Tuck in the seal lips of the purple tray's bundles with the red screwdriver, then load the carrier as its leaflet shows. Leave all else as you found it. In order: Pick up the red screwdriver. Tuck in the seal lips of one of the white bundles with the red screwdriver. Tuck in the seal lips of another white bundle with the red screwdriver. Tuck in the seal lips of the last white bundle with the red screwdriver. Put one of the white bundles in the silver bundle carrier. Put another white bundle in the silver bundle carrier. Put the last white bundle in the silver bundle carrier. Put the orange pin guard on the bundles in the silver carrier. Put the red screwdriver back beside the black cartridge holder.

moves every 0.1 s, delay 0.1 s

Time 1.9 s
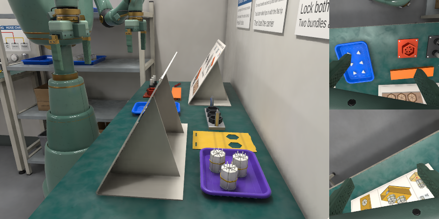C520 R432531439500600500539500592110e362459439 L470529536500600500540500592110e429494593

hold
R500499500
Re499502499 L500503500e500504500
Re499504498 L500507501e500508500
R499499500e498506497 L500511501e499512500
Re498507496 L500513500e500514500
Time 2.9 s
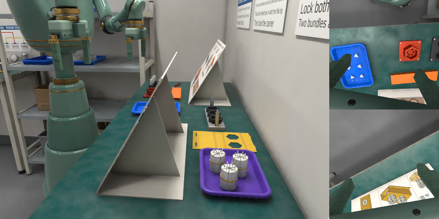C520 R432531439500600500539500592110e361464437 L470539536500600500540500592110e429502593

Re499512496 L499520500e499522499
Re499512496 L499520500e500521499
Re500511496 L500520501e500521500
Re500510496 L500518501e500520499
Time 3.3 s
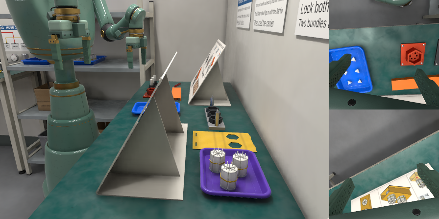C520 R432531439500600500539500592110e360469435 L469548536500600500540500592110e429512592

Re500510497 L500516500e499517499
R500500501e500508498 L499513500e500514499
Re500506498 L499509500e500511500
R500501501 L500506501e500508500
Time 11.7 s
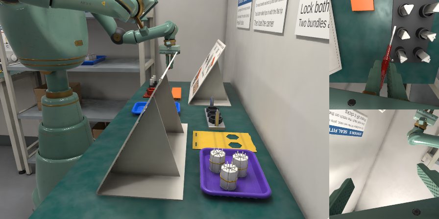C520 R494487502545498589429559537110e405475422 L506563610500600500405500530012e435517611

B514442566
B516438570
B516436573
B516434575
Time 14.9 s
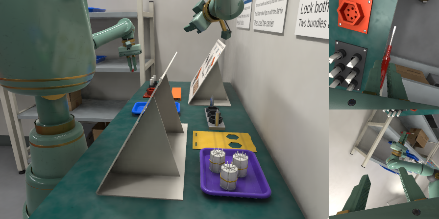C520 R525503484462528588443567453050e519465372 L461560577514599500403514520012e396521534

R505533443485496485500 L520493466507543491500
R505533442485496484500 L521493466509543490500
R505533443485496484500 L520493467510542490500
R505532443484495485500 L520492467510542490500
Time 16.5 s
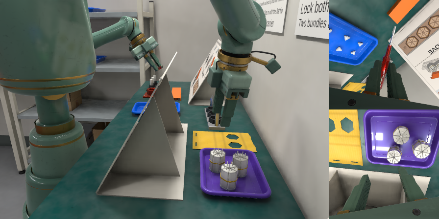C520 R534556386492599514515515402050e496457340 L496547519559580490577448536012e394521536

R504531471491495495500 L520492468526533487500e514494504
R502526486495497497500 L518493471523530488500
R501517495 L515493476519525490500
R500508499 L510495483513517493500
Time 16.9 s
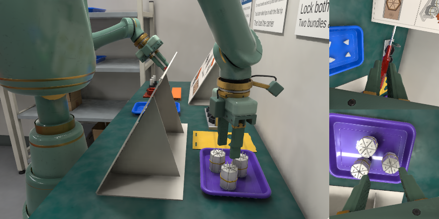C520 R535569372499600500522500403050e499459342 L504544505568572488569431477012e400519537

L505497490508511495500
L502498495504505497500
hold
L500499500500500500500
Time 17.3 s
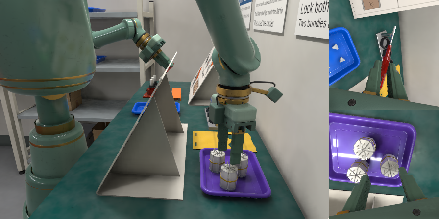C520 R535571372500600500522500403050e500460343 L507543500571569485557431455012e403517539

hold
R500501499
R500505496
R501511492
R501519492
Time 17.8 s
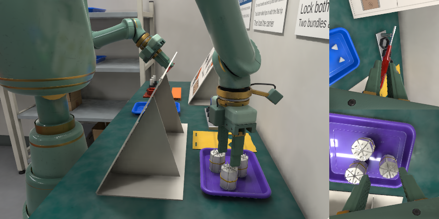C520 R535572371500600500523500403050e500460344 L507543500571569485557431455012e403517539

R500525495
R500523498
R500518499
R500509500
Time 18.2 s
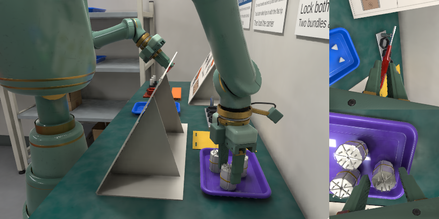C520 R536582369500600500522500403050e504464348 L507543500571569485557431455012e403517539

hold
R499500500
hold
hold
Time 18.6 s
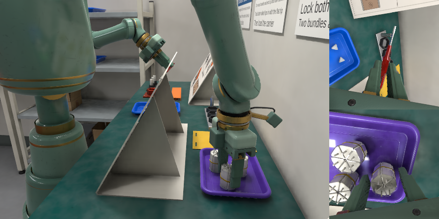C520 R536583369500600500522500403050e505466350 L507542500571569485557431455012e403517539

R500499500500500500460
R500499500500500500460
R500499500500500500463
hold
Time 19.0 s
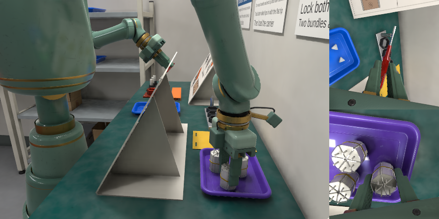C520 R536583369500600500522500403036e505466350 L507543500571569485557431455012e403517539

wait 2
R500493500
R500484500
R499469500
R499457503501499500500
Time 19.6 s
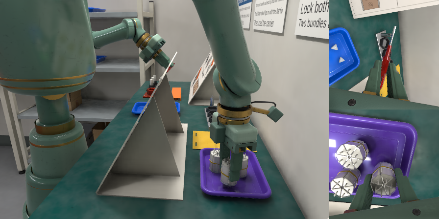C520 R536579369500600500523500403036e503464348 L507543500571569485557431455012e403517539

R499451513502497502500
R500451526504494503500
R500459542506490505500
R499469555507486506500
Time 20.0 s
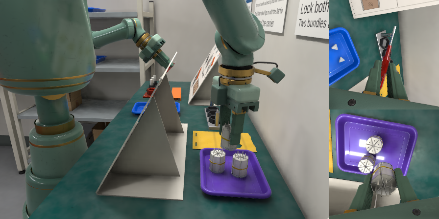C520 R536559376498600504528504404036e496457340 L507542500571569485557431455012e403517539

R499476564508484507500
R499478565509484507500
R498478566510484507500
R498477566510483507500e528501530
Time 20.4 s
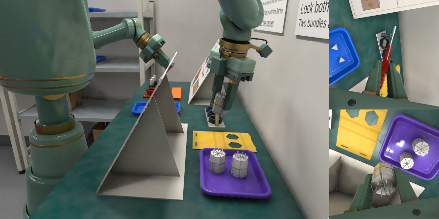C520 R535549403486598514548519414036e502458345 L507543500571569485557431455012e403517539

R498477564510484506500
R499477564511484505500
R498478565512485505500
R499478564512486504500
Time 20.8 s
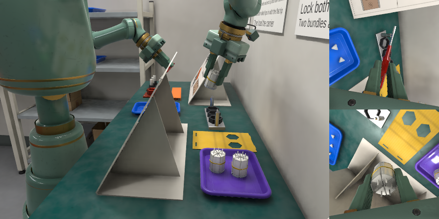C520 R535539430474594523565535432036e513459359 L507543500571569485557431455012e403517539

R499478565513486503500
R498478564513486503500
R498478564514486503500
R498478563514486503500
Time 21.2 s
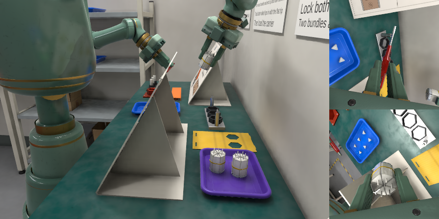C520 R534530458463587533574549455036e522460376 L507543500571569485557431455012e403517539

R496478563514486503500
R492480562514486502500
R479485558515487502500
R467492552515488502500
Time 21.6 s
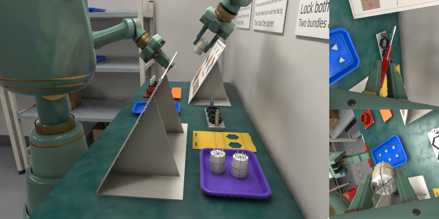C520 R532521485451577540579559483036e526463397 L507543500571569485557431455012e403517539

R463501541513491501500 L499501500501500500500
R465509532510494500500e496514516 L500502501502500499500
R472515524506497500500e496512514
R477518518
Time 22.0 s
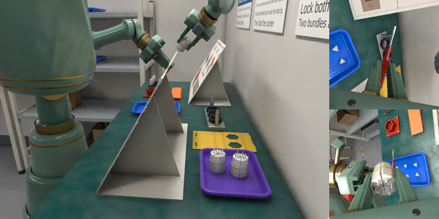C520 R517522502444569546579561503036e525468409 L507543501572568486556432454012e403517538

R484516512501500500500
R489512508
R495507504
hold
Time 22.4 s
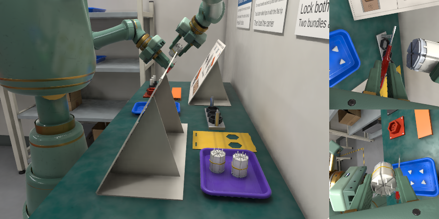C520 R511528507444568547579562505036e523472413 L507543501572568486556432454012e403517538

hold
hold
R500499499497504503500
R500499500492509507500
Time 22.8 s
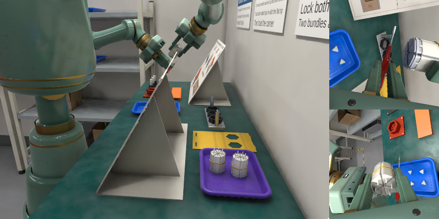C520 R511529507444568547578562504036e523473414 L507543501572568486556432454012e403517538

R500499500486517512500 L500499500
R499500500480525517500
R499500499474532521500 L500498500
R499499499470537525500
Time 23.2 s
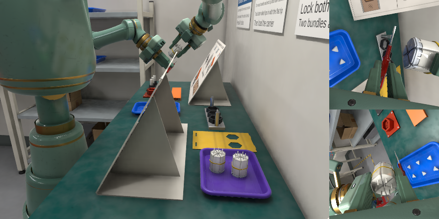C520 R511529507444568547560573466036e523472414 L507543501572568486556432454012e403517538

R500499500468538526500 L501498500
R500500500468539527500 L501498500
R500499500468539526500 L501498500
R500499499468538526500
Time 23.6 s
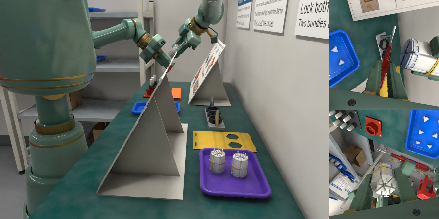C520 R511529507444568547499556417036e523470414 L508543501572568486556432454012e403517538

R499499500471535524500 L500498499
R499500500476529520500 L500498500
R500499500483521515500
R500499499489513509500 L500499500
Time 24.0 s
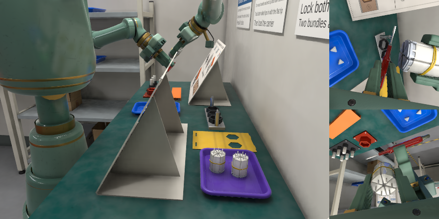C520 R511528507444568547446513417036e524468415 L508542501572568486556432454012e404517538

R499500499494507504500
hold
R500500500
hold
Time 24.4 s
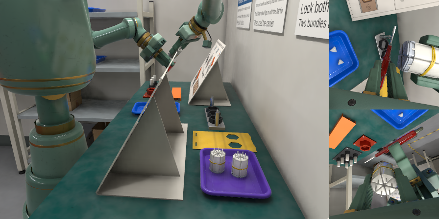C520 R510529507444569547438503421036e524467415 L508542501572568486556432454012e404517539

R500499500501499500500
R499499500504496498500 L499500498
R499499499507491494500 L499499497
R499500499514483488500 L498499495
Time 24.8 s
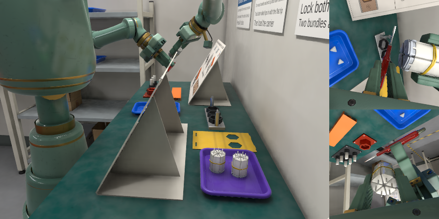C520 R511528507444568547442507419036e524468415 L508542500572568486556432454012e404517538

R500500500521475483500 L497499494
R500500500526468478500 L496500491
R500499500530464475500 L496499489
R499499500531462474500 L494500486
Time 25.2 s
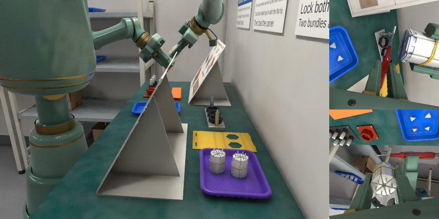C520 R511529507444569546484546413036e524469414 L507542497572568486556432454012e404518537

R500499500532461474500 L493500485
R499500500532461473500 L494499485501500500500
R499500500532461473500 L494499485
R500499500532461474500 L494498488
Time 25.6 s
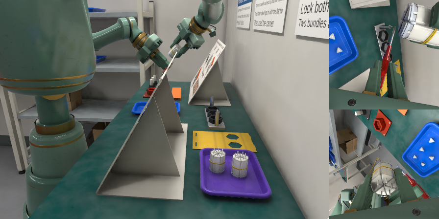C520 R510529507444569546550573452036e523472414 L505542491572568487556432453012e403520534

R500499499533460473500 L493496490
R499500500533461473500 L494494494
R500500500531462474500 L494493496
R500499500528466477500 L494492498
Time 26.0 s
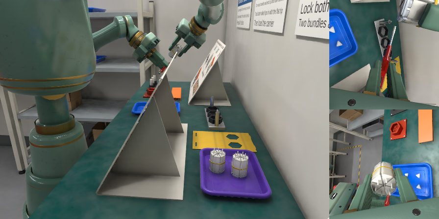C520 R511529507444568547583551525036e523474413 L502540488572568487556432453012e403521531

R499500500524471480500 L495493500
R499500500517479486500 L497495500
R500499500511486491500 L498497500
R500499500505493495500
